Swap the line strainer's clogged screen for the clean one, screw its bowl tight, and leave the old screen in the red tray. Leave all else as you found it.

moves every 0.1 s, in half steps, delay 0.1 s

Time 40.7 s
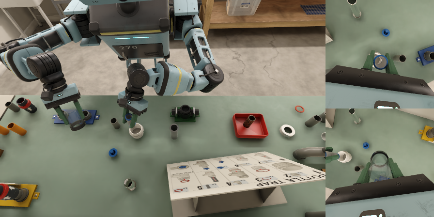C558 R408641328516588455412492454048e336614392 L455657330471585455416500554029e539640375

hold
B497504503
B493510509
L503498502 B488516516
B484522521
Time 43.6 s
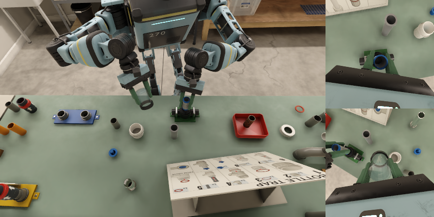C558 R474641349525588459424492435048e389614395 L515663352482585450406500534029e584641422

L499520502
L500512500
hold
hold
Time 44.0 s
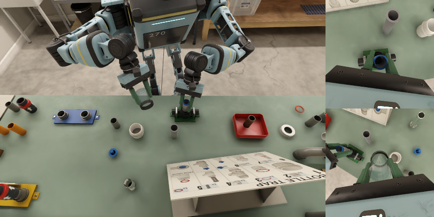C558 R474641349525588459424492435048e389614395 L515667352482585450406500534029e585643423

L500502500500500500525
hold
hold
hold
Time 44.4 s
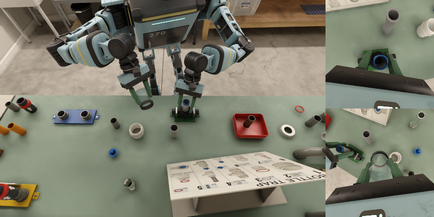C558 R474641349525588459424492435048e389614395 L515668352482585450406500534052e585644423

L501486503
L502460508
L507434516
L512416523
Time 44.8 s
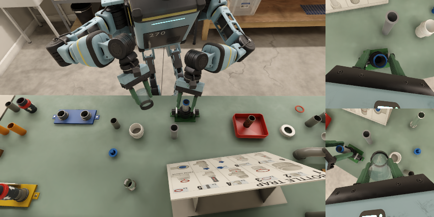C558 R474641349525588459424492435048e389614395 L515664353482585450406500534054e585642423

R515500502503498502500 L519426542503504499503
R543502507511492509500 L530456567504508498500
R572504512519488516500 L541482583505510496500
R589504515523486520500 L546494588507510497500
